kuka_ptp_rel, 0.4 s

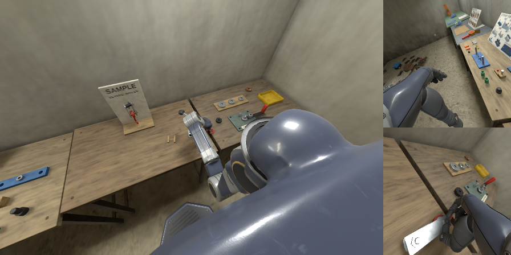R joints 7 11 5 90 -34 -84 64, 443 -383 863, 1 0 -100, 21 -98 0, 6, tips 17 32 107, 18 60 108, 7 45 65, -10 42 58, -22 41 52. L joints 98 103 -65 119 68 -107 107, 341 480 1231, 25 8 -97, -3 -100 -9, 96, tips 15 12 123, 21 -106 124, 4 -106 125, -13 -107 122, -28 -104 102. Torso joints 671. Base. Head -36 53. Camera 91 -43 1524, 49 -36 -80, -59 -81 0

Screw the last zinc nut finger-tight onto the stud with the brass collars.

R: PTP_REL {A1 -3.79, A2 15.85, A3 5.56, A4 -20.09, A5 -5.68, A6 -21.41, A7 37.51}
R: GRIP(0.0)
L: PTP_REL {A1 0.13, A2 -0.01, A3 0.12, A4 0.11, A5 0.06, A6 -0.03, A7 -0.02}
